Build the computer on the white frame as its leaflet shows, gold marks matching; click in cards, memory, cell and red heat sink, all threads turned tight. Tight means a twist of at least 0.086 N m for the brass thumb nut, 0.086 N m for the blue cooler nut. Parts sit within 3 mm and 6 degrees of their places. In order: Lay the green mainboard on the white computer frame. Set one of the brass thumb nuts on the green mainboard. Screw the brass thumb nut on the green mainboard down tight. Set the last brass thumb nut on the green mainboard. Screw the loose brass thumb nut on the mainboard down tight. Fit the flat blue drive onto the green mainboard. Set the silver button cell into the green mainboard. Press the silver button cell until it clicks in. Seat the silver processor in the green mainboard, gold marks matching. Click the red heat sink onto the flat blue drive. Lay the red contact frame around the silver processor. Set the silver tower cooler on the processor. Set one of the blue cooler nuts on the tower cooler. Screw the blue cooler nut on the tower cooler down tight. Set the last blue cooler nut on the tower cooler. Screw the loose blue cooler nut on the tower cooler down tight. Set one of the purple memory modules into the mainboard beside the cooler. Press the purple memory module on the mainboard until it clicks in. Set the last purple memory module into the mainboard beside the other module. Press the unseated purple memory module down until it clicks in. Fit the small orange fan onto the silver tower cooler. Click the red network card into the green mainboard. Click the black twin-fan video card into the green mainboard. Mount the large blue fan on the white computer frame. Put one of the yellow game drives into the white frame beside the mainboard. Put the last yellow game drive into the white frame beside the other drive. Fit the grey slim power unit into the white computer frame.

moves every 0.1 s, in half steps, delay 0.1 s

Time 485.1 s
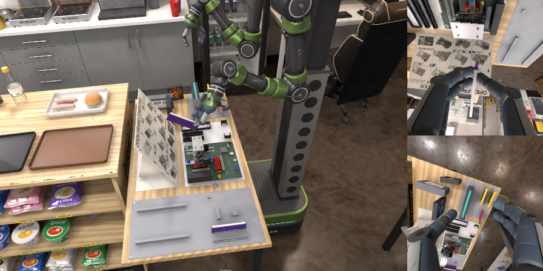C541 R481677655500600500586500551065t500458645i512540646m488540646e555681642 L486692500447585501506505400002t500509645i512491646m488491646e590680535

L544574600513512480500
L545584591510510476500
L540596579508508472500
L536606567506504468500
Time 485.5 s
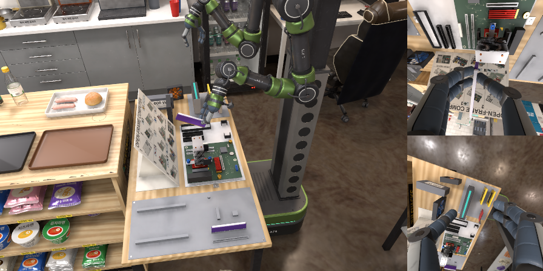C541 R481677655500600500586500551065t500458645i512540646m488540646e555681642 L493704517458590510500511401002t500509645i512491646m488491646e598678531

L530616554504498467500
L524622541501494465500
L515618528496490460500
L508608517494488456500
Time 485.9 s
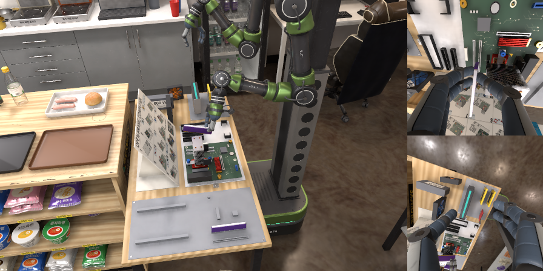C541 R481677655500600500586500551065t500458645i512540646m488540646e555681642 L498724526476596511504513401002t500509645i512491646m488491646e597678528

L502592508494490464500
L501578503496494472500
L502564501498498485500
L503552499
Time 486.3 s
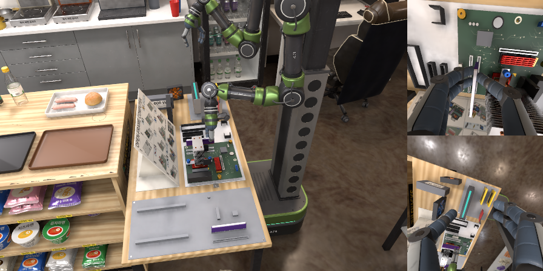C541 R481678655500600500586500551065t500458645i512540646m488540646e555681642 L499740528496600508511508401002t500509645i512491646m488491646e586680528

L503536499499500497500
L503522499
L503512499
hold
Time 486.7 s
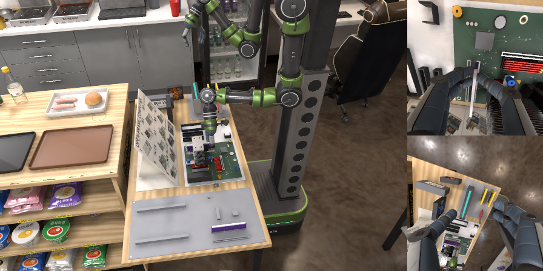C541 R481677655500600500586500551065t500458645i512540646m488540646e555681642 L499746528498600507512508401002t500509645i512491646m488491646e583681529

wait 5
L501498498
hold
hold
hold
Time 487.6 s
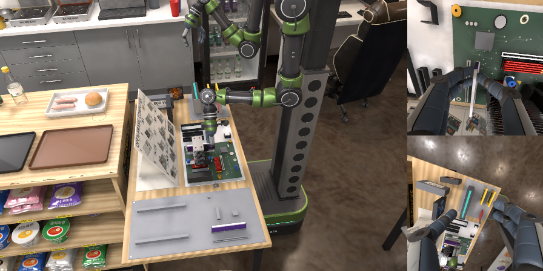C541 R481678655500600500586500551065t500458645i512540646m488540646e555681642 L499747527498600507512508401002t500509645i512491646m488491646e583681529

L500502496501500506500
L497506493501500510500
L499508494500500512500
L500510496
L503510499500500504500
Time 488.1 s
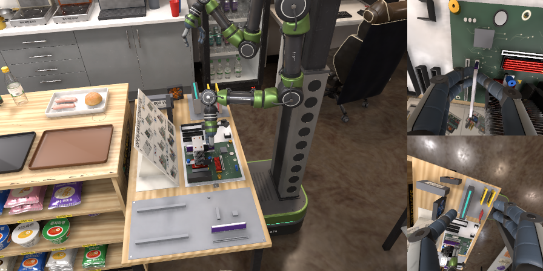C541 R481678655500600500586500551065t500458645i512540646m488540646e555681642 L498748527494600508511508401002t500509645i512491646m488491646e585680529

L503508499
L504506500
hold
L507500500
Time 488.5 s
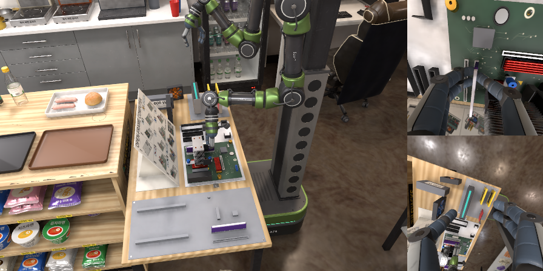C541 R481678655500600500586500551065t500458645i512540646m488540646e555681642 L499749526492599507511508401002t500509645i512491646m488491646e586680529

L507500500501500498500
L507500500500500496500
L503502499501500494500
L500502500501500494500
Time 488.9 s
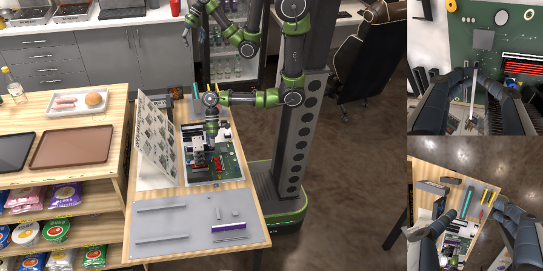C541 R481678655500600500586500551065t500458645i512540646m488540646e555681642 L499749527493599508511509401002t500509645i512491646m488491646e586680529

L498502499500500496500
hold
L500502500
hold
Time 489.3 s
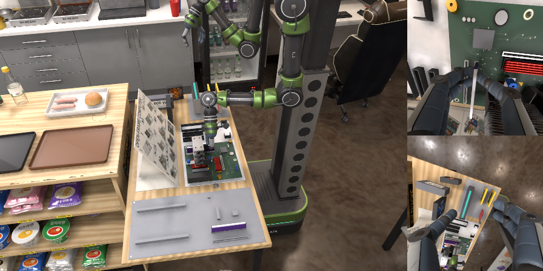C541 R481678655500600500586500551065t500458645i512540646m488540646e555681642 L499750526496600508511509401002t500509645i512491646m488491646e584681529

hold
hold
Lt500494498i500506498m500506498
Lt500499500i500501500m500501500
Lt500501500i500498500m500499500
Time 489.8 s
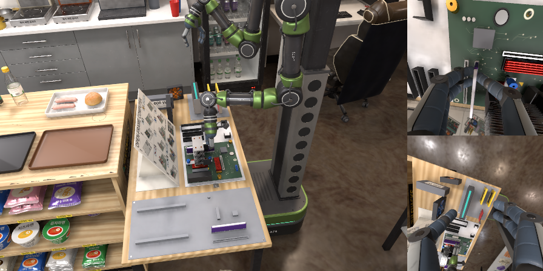C541 R481678655500600500586500551065t500458645i512540646m488540646e555681642 L499750527496600508511508401002t500510645i512491646m488491646e584681529

Lt500502500i500497500m500497500
Lt500503499i500497499m500497499
hold
Lt500502500i500498500m500498500
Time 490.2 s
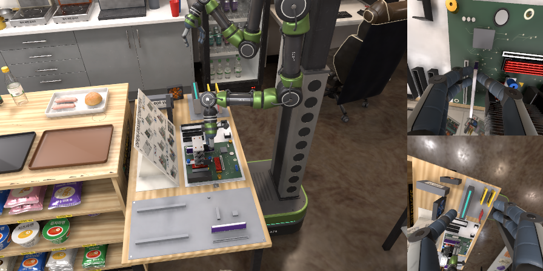C541 R481678655500600500586500551065t500458645i512540646m488540646e555681642 L499750527496600508511508401007t500512645i512488646m488488646e584681529

Lt500502501i500498501m500498501
Lt500502501
hold
Li500499500m500499500
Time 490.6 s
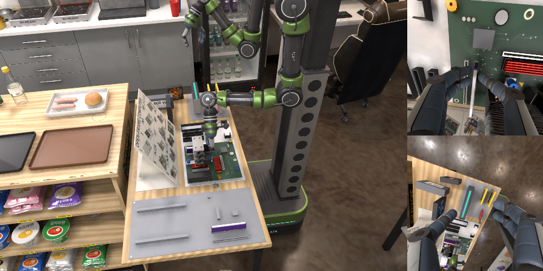C541 R481678655500600500586500551065t500458645i512540646m488540646e555681642 L499750527496600508511508401012t500515645i512486646m488486646e584681529

Lt500501500
hold
hold
L501486498
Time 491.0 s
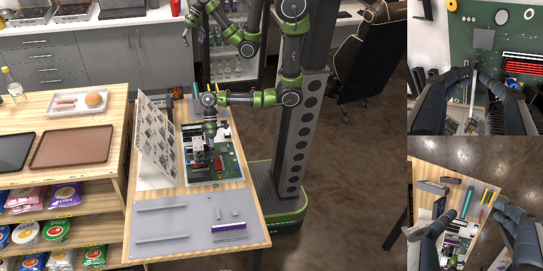C541 R481678655500600500586500551065t500458645i512540646m488540646e555681642 L499750527496600508511508401014t500516645i512485647m488485646e584681529

L501470498
L503452499
L503440499500502500500
L503436499497512501500
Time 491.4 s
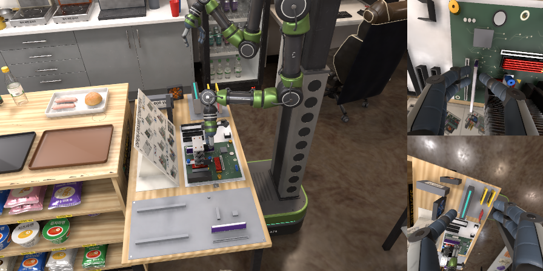C541 R481678655500600500586500551065t500458645i512540646m488540646e555681642 L499746526496600508511508401014t500516645i512485647m488485646e584681529

L502436501493524503500
L501440503491540506500
L500444504488552509500
L497446505486560510500
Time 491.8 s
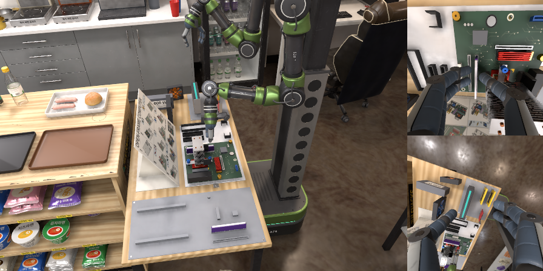C541 R481678655500600500586500551065t500458645i512540646m488540646e555681642 L499736527495600506500506400014t500516645i512485647m488485646e587680528

L490450508484564511500
L480458509485564512500
L471474508485566512500
L471500501485564512500
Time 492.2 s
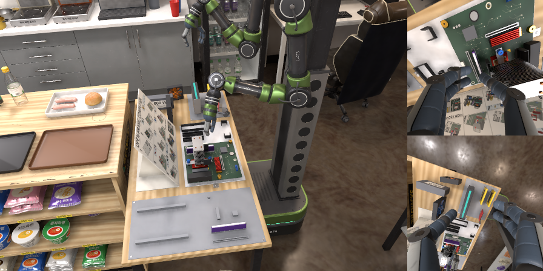C541 R481677655500600500586500551065t500458645i512540646m488540646e555681642 L497727528491600500465496407014t500516645i512485647m488485646e592679526

L474522496485564512500
L482540491485564512500
L489546491485564512500
L495550492485564512500
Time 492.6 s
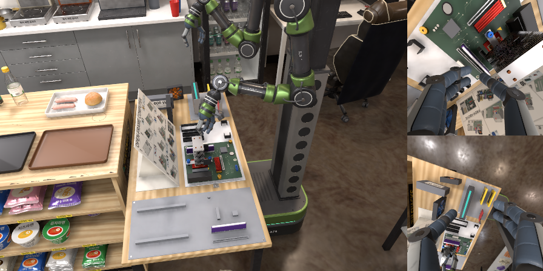C541 R481678655500600500586500551065t500458645i512540646m488540646e555681642 L492729527484599496433486427014t500516645i512485647m488485646e597678525

L499552494485564512500
L500554496485566512500
L502552497485564512500
L501546498488556511500
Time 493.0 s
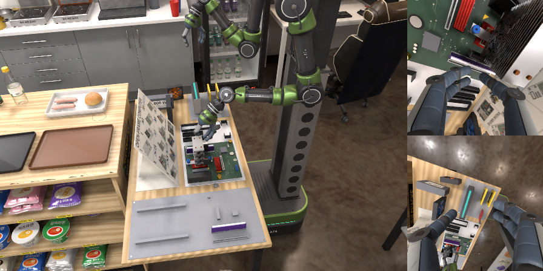C541 R481677655500600500586500551065t500458645i512540646m488540646e555681642 L491738526476597495412477458014t500516645i512485647m488485646e604676527

L501536498489546510500
L501528498493530507500
L503524499
L506522499
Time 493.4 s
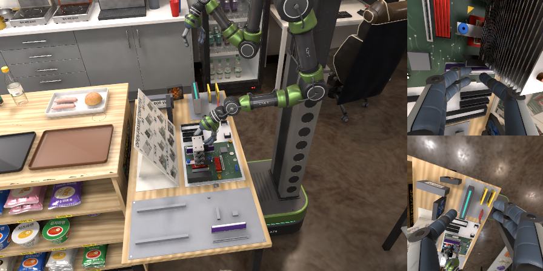C541 R481677655500600500586500551065t500458645i512540646m488540646e555681642 L490745526470595497406470486014t500516645i512485647m488485646e607675530

L509522501500502500500
L510520499
L513522501
L516528501
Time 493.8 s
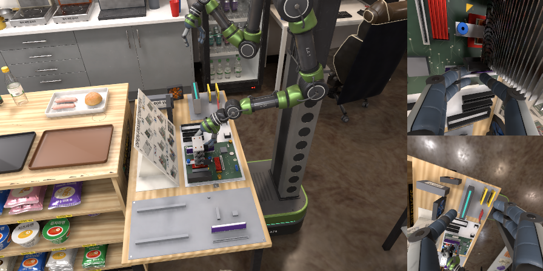C541 R481677655500600500586500551065t500458645i512540646m488540646e555681642 L491748526469595497406468489015t500517645i512485647m488485646e607675530

L516532501t500498500
L517538499t500496500
L517542499t500494498i500503499m500503499
Lt500488496i500508497m500508497
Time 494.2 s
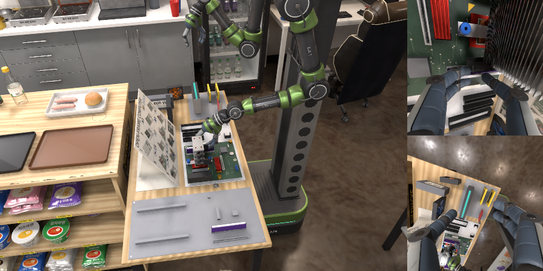C541 R481677655500600500586500551065t500458645i512540646m488540646e555681642 L492748526466594496407466489019t500521646i512485647m488485646e609674530

Lt500481493i500512495m500512495
Lm500509497
Li500505498
hold
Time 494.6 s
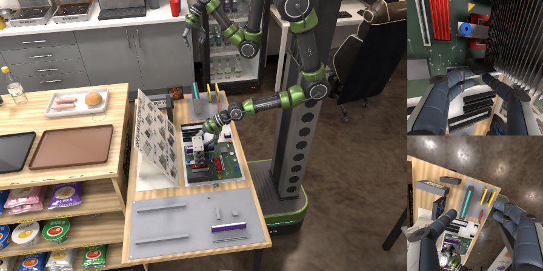C541 R481678655500600500586500551065t500458645i512540646m488540646e555681642 L492749526464593496407464490009t500521644i512495642m488495642e609674531

L518536502
hold
hold
hold
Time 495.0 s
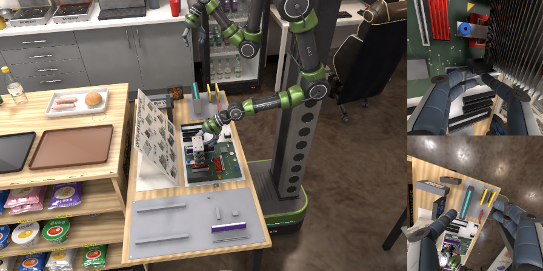C541 R481678655500600500586500551065t500458645i512540646m488540646e555681642 L491749526464593496407464489007t500520643i512497642m488497642e609674531

L518520502t500498502i500486504m500486504
L518502502t500497503i500486505
L516470501
L507436500t500492501
L501398498501494494500t500493499
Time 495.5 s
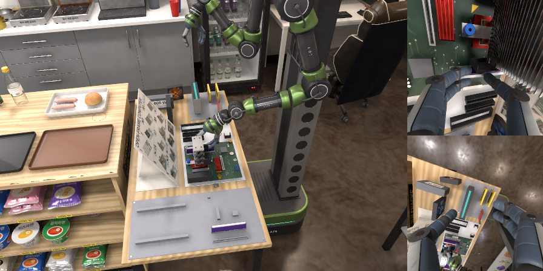C541 R481678655500600500586500551065t500458645i512540646m488540646e555681642 L494748526468595497406467489021t500522647i512484646m488485646e610674530

L497376493502488497500t500499499
L489372477505476496500t500501499
L478378456506468494500
L465396431509464494500
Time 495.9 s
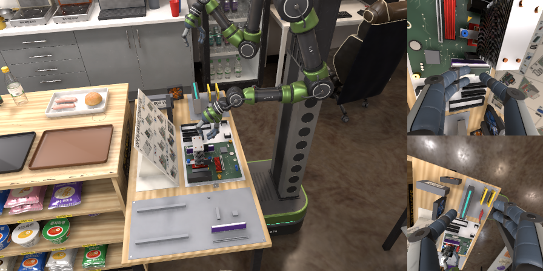C541 R481677655500600500586500551065t500458645i512540646m488540646e555681642 L493730525470595496406470483017t500517646i512483647m488483646e612673530

L457414410507464493500
L454436392507464493500
L456450381506464494500
L461464373506464494500
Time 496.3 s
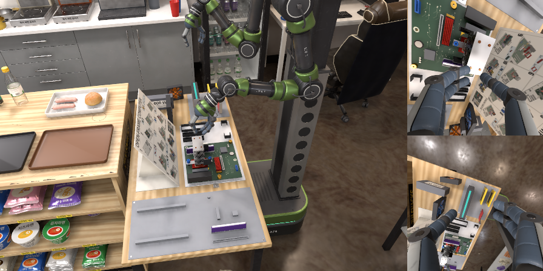C541 R481677655500600500586500551065t500458645i512540646m488540646e555681642 L487714512475597495411475463018t500518646i512483647m488483646e601677535

L469476368506462494500
L478484364507460493500
L490492364507460493500
L503496363507460493500
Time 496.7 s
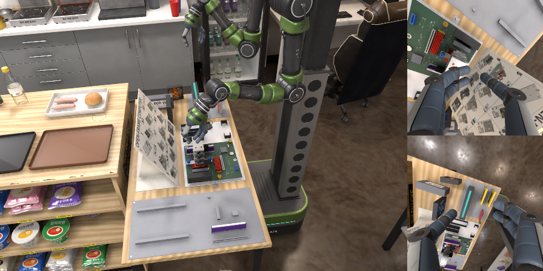C541 R481677655500600500586500551065t500458645i512540646m488540646e555681642 L481709490480598495420480443018t500518646i512483647m488483646e583681534

L514498363507458493500
L529500365507458493500
L541500370507458493500
L555506374507458493500
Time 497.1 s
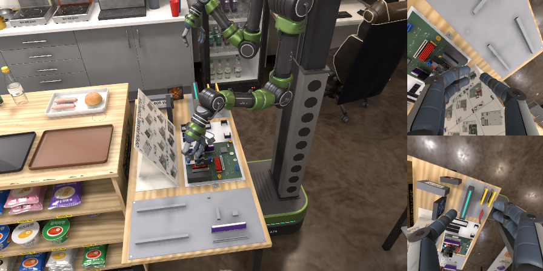C541 R481677655500600500586500551065t500458645i512540646m488540646e555681642 L482709467485599496435487425018t500518646i512483647m488483646e571681528

L565510380507458493500
L577518388507458493500
L585524397507460493500
L592534404506462494500
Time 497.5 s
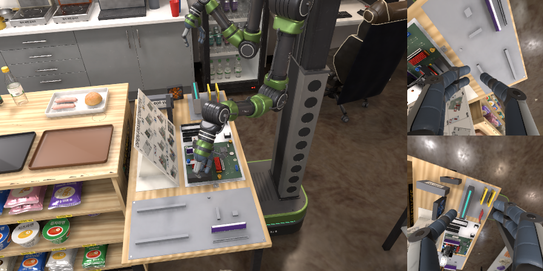C541 R481677655500600500586500551065t500458645i512540646m488540646e555681642 L492711446490599498455493411018t500518646i512483647m488483646e565680522

L594544413506464494500
L594556420506464494500
L593570430507462493500
L585586442505462492500
